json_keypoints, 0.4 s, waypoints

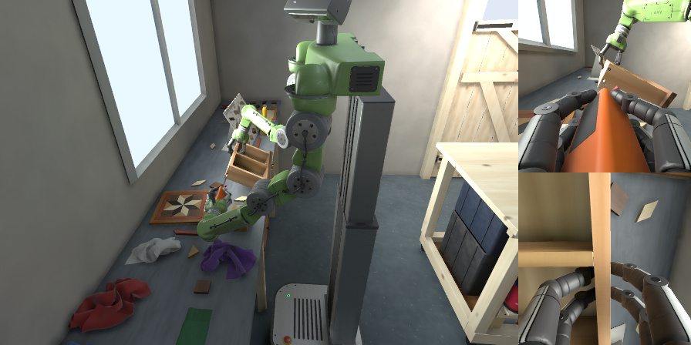R 458 -493 958, 41 1 -91, 91 3 41, 7, tips 18 -12 146, 18 11 146, -18 11 146, -18 -12 145. L 455 -134 942, 2 -100 2, -100 -2 0, 15, tips 21 14 144, 18 -17 145, -18 -19 145, -18 19 145. Base. Camera 120 989 1729, 12 -85 -51, -99 -11 -5
{"right": {"points": [409.3, -494.7, 1068.0, 445.9, -493.7, 952.9, 470.2, -492.9, 963.8], "thumb": [17.7, -11.6, 145.6], "index": [18.4, 11.1, 145.6], "middle": [-18.4, 10.9, 145.7], "ring": [-18.4, -11.8, 145.4]}, "left": {"points": [452.2, -14.1, 939.5, 437.0, -134.4, 941.6, 472.3, -133.7, 941.7], "thumb": [20.7, 14.4, 143.7], "index": [18.4, -16.9, 144.9], "middle": [-18.4, -18.7, 145.4], "ring": [-18.4, 18.5, 145.3]}, "base": [0.0, 0.0, 0.000]}

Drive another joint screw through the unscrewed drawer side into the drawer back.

{"right": {"points": [409.3, -494.7, 1070.2, 448.5, -493.5, 956.4, 466.8, -492.9, 964.4], "thumb": [17.7, 23.5, 120.6], "index": [18.4, -36.9, 105.6], "middle": [-18.4, -37.6, 104.8], "ring": [-18.4, 35.2, 106.4]}, "left": {"points": [452.3, -21.3, 940.6, 444.3, -141.5, 942.4, 465.1, -141.1, 942.5], "thumb": [18.7, -16.3, 124.6], "index": [16.4, 28.1, 111.9], "middle": [-20.4, 28.3, 111.4], "ring": [-20.4, -28.5, 112.3]}, "base": [0.1, 0.0, 0.000]}
